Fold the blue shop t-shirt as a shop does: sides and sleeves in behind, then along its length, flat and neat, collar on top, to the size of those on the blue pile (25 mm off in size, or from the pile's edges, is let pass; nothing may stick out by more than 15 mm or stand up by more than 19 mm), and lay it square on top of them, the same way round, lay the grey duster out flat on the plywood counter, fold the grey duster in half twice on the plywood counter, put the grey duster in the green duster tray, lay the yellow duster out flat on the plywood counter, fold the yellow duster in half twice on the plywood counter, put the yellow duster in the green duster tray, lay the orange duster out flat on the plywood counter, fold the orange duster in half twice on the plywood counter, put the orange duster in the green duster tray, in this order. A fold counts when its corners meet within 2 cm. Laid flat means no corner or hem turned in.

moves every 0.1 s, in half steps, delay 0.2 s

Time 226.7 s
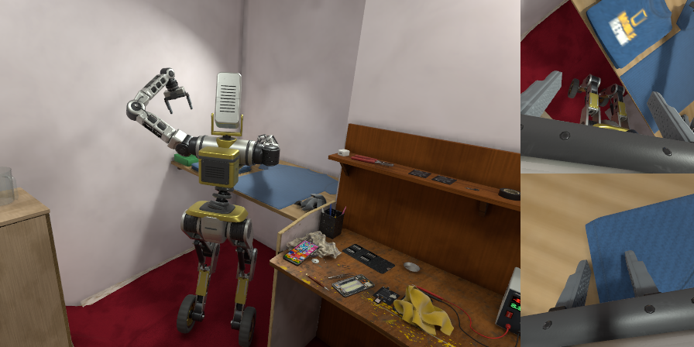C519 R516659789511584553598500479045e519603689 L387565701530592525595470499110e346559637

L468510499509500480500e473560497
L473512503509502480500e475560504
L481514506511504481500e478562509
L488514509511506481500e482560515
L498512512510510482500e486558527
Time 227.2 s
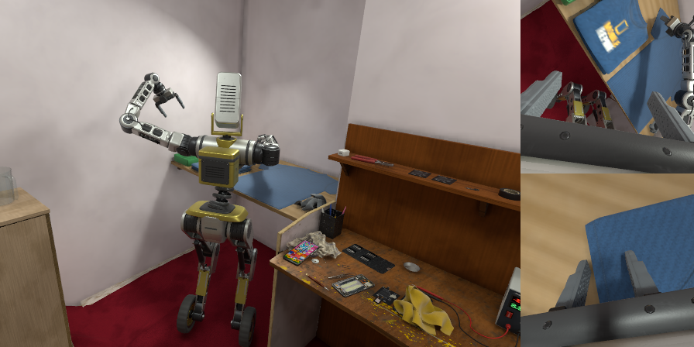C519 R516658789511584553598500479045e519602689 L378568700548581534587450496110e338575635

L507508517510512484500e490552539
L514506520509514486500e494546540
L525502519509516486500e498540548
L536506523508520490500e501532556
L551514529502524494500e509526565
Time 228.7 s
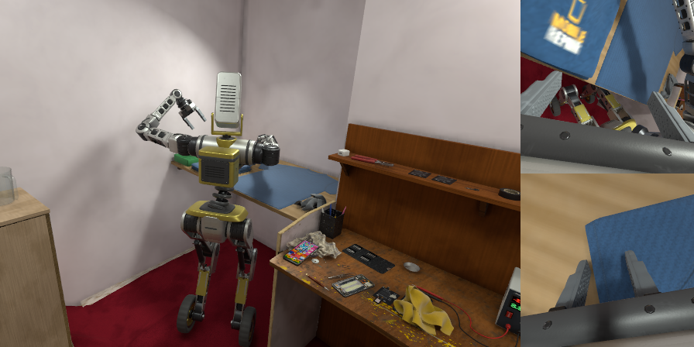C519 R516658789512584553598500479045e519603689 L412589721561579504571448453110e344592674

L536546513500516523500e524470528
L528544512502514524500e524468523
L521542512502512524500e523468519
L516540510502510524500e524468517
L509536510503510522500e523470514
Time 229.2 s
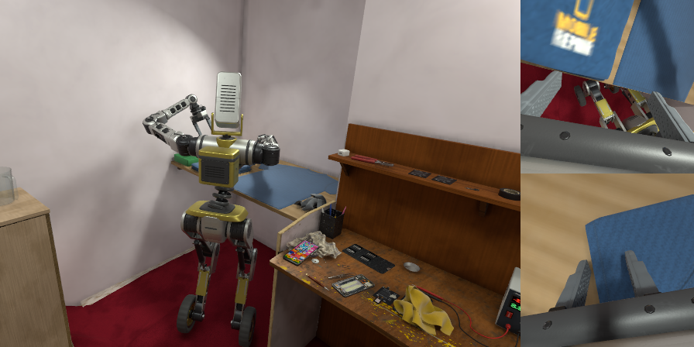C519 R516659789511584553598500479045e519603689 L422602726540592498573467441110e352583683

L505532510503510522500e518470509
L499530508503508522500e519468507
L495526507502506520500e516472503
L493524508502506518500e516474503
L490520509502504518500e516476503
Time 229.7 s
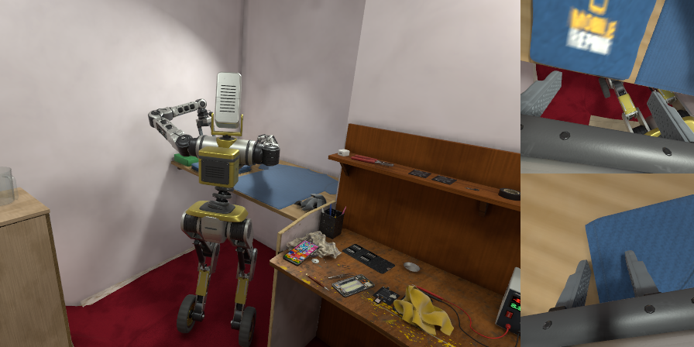C519 R516658789511584553598500479045e519603689 L423611728521598497574482435110e356576685

L489518507503504516500e513478500
L488514504504504514500e511480500
L488512504502502511500e509482499
L490510505500502511500e509486499
L492508504501502509500e508490501
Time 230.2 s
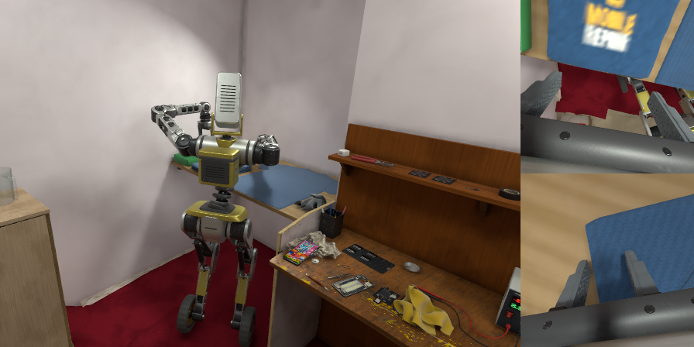C519 R516658789511584553598500479045e519603689 L420616730506600499573495431110e360570685

L492504504502502507500e504492499
L495502502
L497502501499500502500
hold
hold
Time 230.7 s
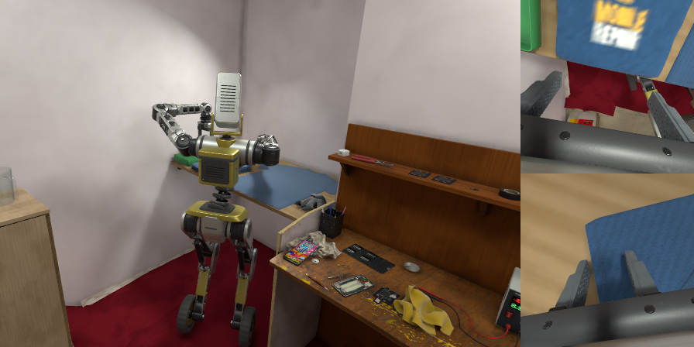C519 R516658789511584553598500479045e519603689 L418617731500600500572500430110e362567685

R500502500 L528516468500500500490
L557532435500500500480
R500504500 L567538426e515488505
L563538431500500500490e523484508
R500504500 L559540434e525486513
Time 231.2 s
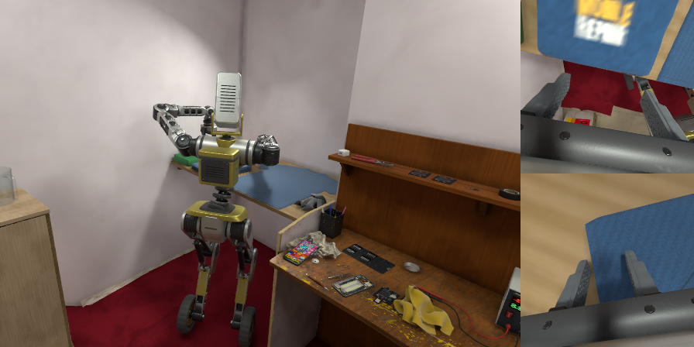C519 R516659789511584553598500479045e518603689 L426622722500600500572500430090e363567686

R500504500 L556540437501500498490e530488517
L550542443
R500504500 L544544448500500500490
R500504500 L539544455
R500506500 L537544460498500499496
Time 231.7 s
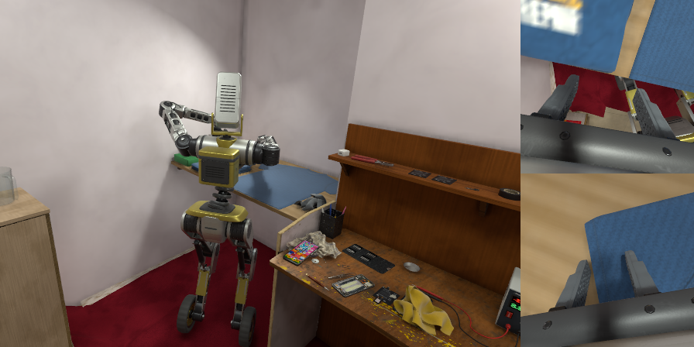C519 R516660789511584553598500479045e518604689 L440633705500600501572501431060e370563690

L531544466
R500504500 L528546470501500498496
R500504500 L525548473e539502520
R500504500 L524550475500500500497e543504522
R500504500 L521552476e543512524
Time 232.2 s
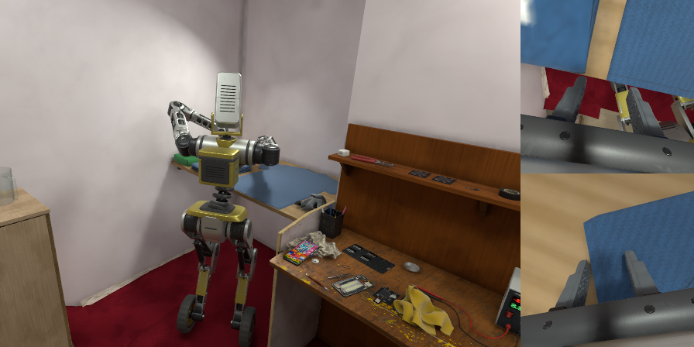C519 R516661789511584553598500479045e517605689 L449645695500600501572501431052e381563696

R500504500 L518552479500500500496e539516522
R500504500 L514552484e535518521
L510550489e531520520
L505532493e517514512
Le503504503
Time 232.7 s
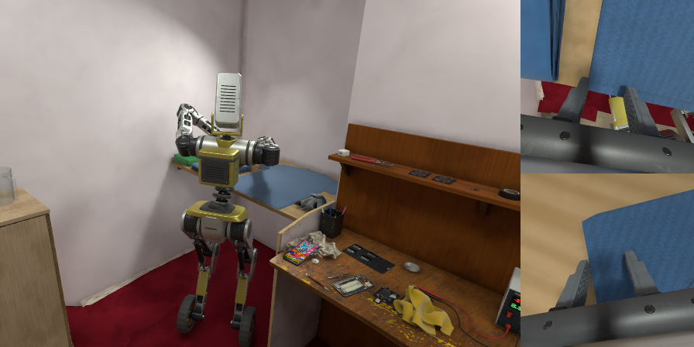C519 R516662789511584553598500479045e517606689 L454660689500600500572501431045e393567702

R500502500
hold
hold
hold
L500504500
L500510500
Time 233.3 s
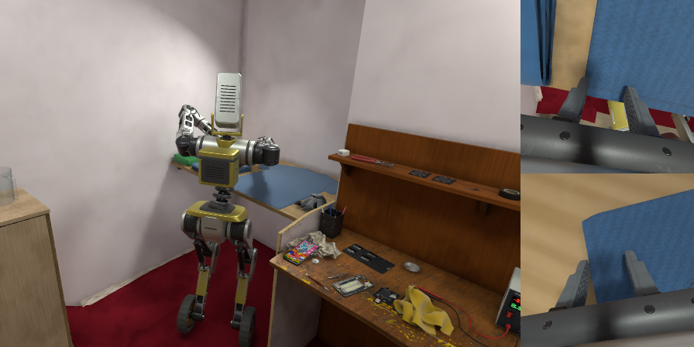C519 R516662789511584553598500479045e516606688 L454662689500600501572501431045e396568703

L500512500
L501510503
L501510503
L500510500
L500510500
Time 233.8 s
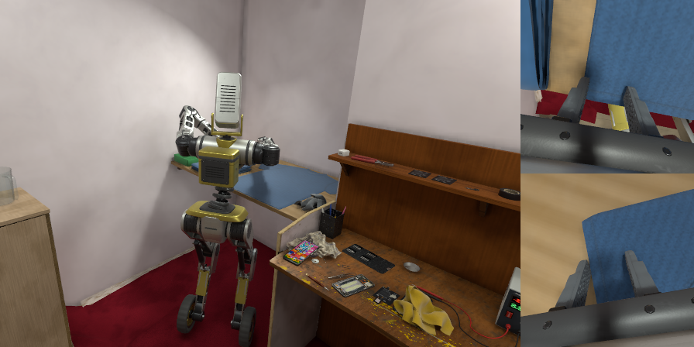C519 R516662789511584553598500479045e516606688 L455665689500600501572501431045e396570704

L500512500
L500512500
L500510500
L500500500
hold
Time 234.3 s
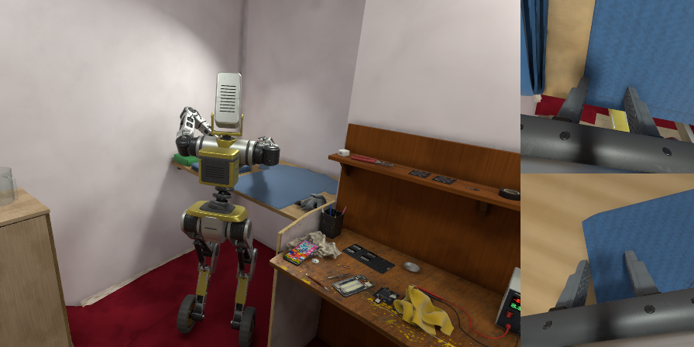C519 R516662789511584553598500479045e516606688 L455667689500600501572500431045e397571705

hold
hold
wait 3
R500504500502500501500
R500508500503500499500 L499502497
R500510500504500499500
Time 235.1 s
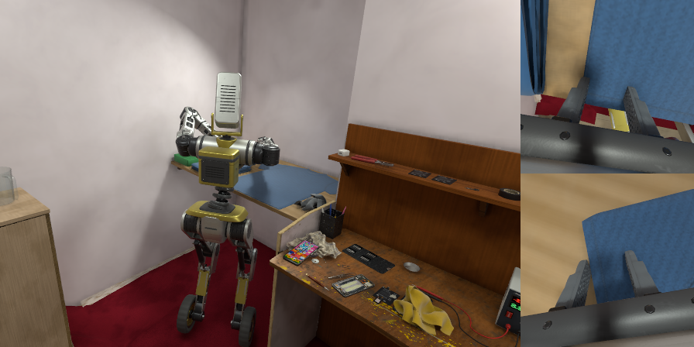C519 R516662789511584553598500479045e516606688 L455667689500600500572500431045e397571705

R499512497504500499500
R501510498
R501512498503500499500
R498512499504500499500
R500510500
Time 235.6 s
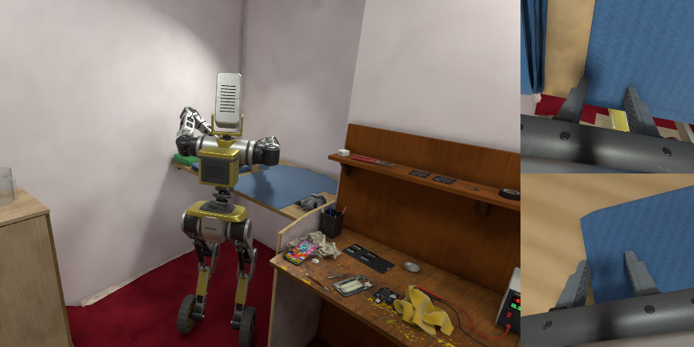C519 R516665789512582556598500479045e521604689 L455667688500600501572500431045e397571705

R501512498503500499500
R501516498503500499500
R500502500497500501500
hold
R499502502
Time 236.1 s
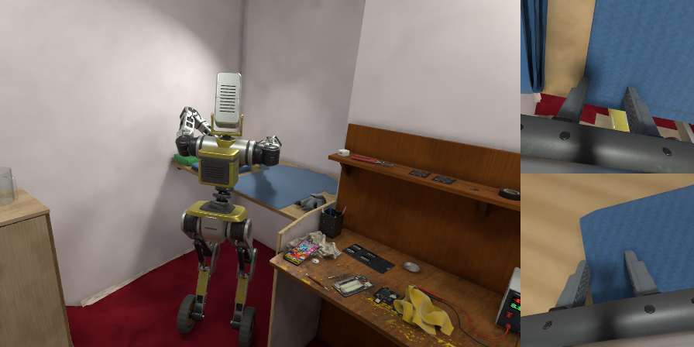C519 R516666789513579559598500479045e524603688 L454667688500600501572500431045e397571705

hold
R500502500
hold
hold
R500504500
R503504499500500500493 L502502501500500500492
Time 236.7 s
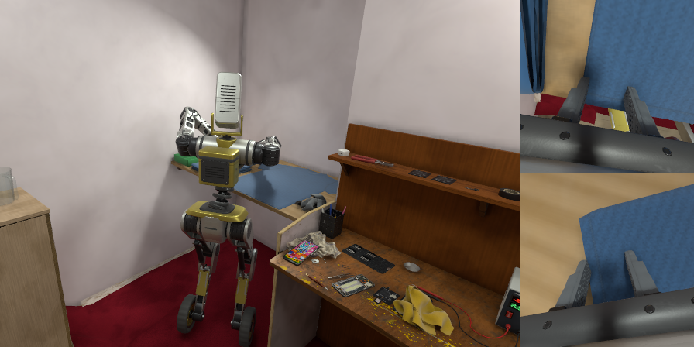C519 R516666789512581558598500479045e523604688 L454667688500600500572500431045e397571705

R504504499 L505502498
R507504498500500500492 L506502496500500500493
R510504497 L506502494
R511504498498500499492 L506502494500500500493
R511504500 L506502494
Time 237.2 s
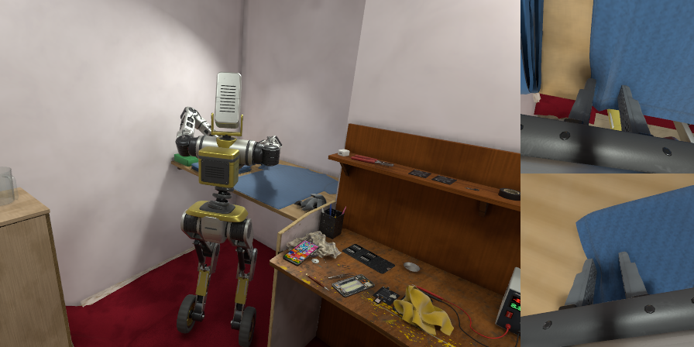C519 R517666788512580558598500479030e524603688 L455667688500600500572500431030e398572705

R509504499500500500493 L506502494500500500492
R510504497 L506502494
R510504497500500500494 L506502494500500500494
R510504497 L508502494
R509504499498500499497 L506502496
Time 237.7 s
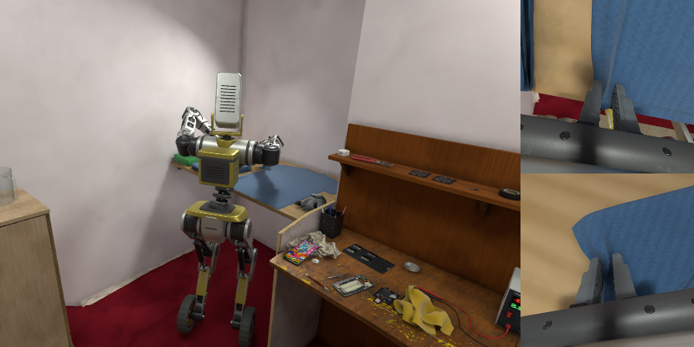C519 R519666788512580558598500479008e526602688 L457667686500600500572500431008e400572705

L503502497
R503504499500500500504
hold
R502504501498500499495 L503502499500500500495
hold
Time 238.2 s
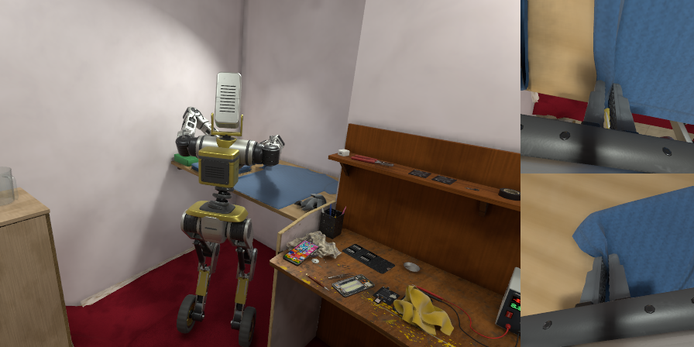C519 R520666788512580558598500479007e528602688 L458667685500600501572500431008e402572706

hold
R501504498
hold
hold
hold
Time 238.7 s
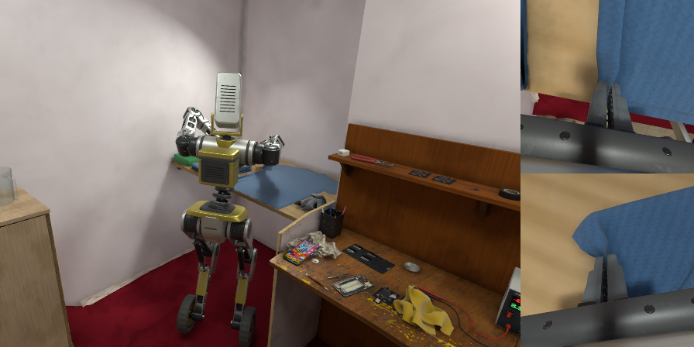C519 R520666788513581558598500479003e528602688 L458667685500600501572500431004e402572706

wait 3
R503492499502504501500e512494496 L500498500499500502500
R503478499506506502500e522484497 L503494499501500503500
R503464499506506502500e522476497 L503490499
R506458496506508502500 L501488498503500503500
R507458492506510502500 L503486497503500503500
R512456489505510504500 L506486496503500503500
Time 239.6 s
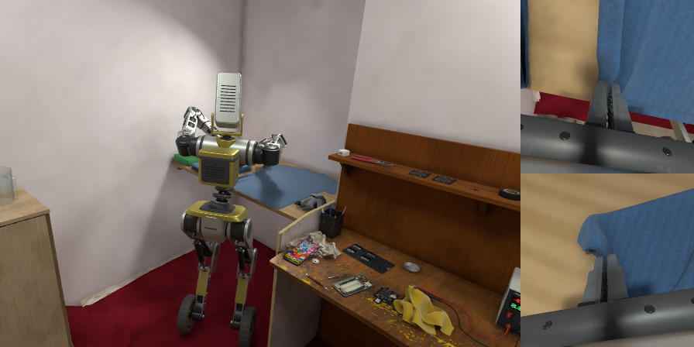C519 R521662787514579560597501476003e531599687 L458666685499600501572502431004e403571705

R516454484503512503500 L506486496503500503500
R521452482503512503500 L505486493504500506500
R525452477505512504500e540464482 L508484490504500506500
R529452472505512504500e543464479 L512484489505500504500
R533454467505514504500e543460475 L512484489505500504500
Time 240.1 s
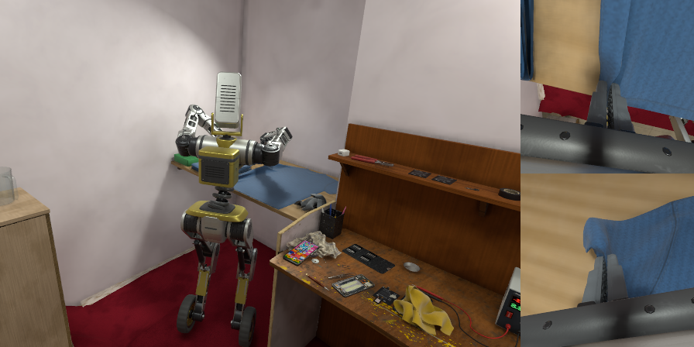C519 R524650784518577562594505466003e538588685 L459662684495600505572506431004e406567704

R538456465505514504500 L513484488504500506500
R544462460505514504500 L515486486502500505500
R550466456505516504500 L518488485504500506500
R551470452503516503500e555482460 L517488483504500506500
R554474449503516503500e558492457 L519490481505502504500
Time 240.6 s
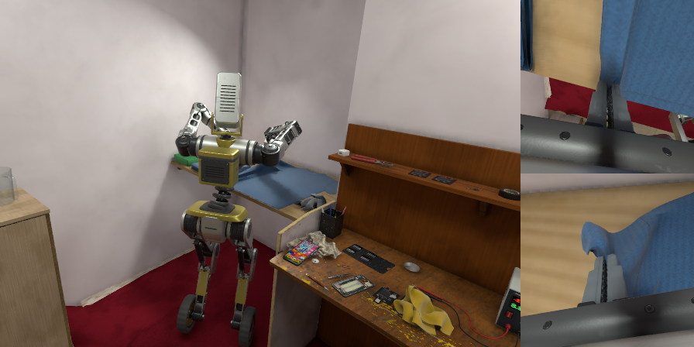C519 R534637775523574563589510456003e551577677 L463658680491599508572512431004e413564702

R559480449502516505500 L521492482505500504500
R559486447502514505500 L522494480504500506500
R560494445502514505500 L520496480504500506500
R560504445502516507500 L522496480505500504500
R557512448502516507500e548518453 L519498481505500504500
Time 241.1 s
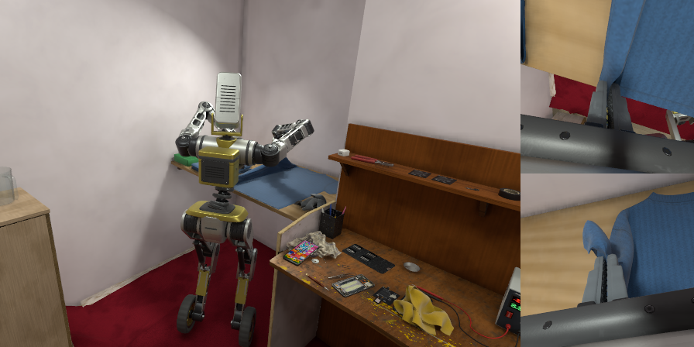C519 R549631760529573562581516444003e566573664 L468655675486598513571519432004e423562699

R554516449500516506500e546526455 L519502481504500506500
R553524451499516508500 L519504483504500506500
R550528454501516509500 L518506485504500506500
R544534458501514509500 L515508486505500504500
R541538462501514509500 L514510486505500504500
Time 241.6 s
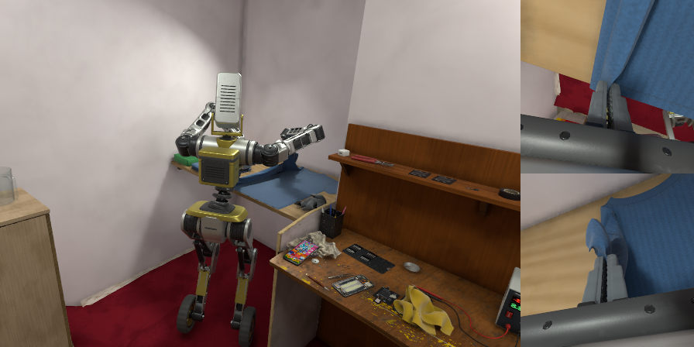C519 R565635745533574558570522432003e580579649 L474655670482597518570526433004e436562695

R537542467501514509500e523534470 L513510488505500504500e535500480
R532544471501514509500e519534477 L510510489504500506500
R528544476501514509500e516530480 L510512491
R522544480501514509500e512524485 L507512492503500503500
R516544484501512509500e507518492 L506512496505500504500e521514495
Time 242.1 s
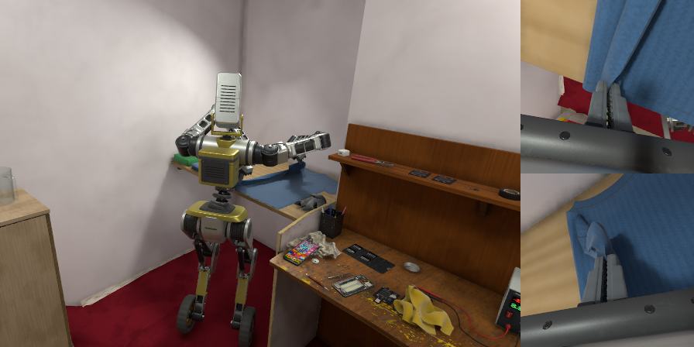C519 R575644736534576555560528425003e585585642 L477658667478595522569531434004e444562691

R513542488502512507500 L503512497505500504500e516522502
R510540491502510507500 L503512497503500503500e513524505
R508538494502510507500 L503512499503500503500e511522504
R506536496502510507500 L502510501e509522505
R501530498502508505500 L501508498501500503500e506520506
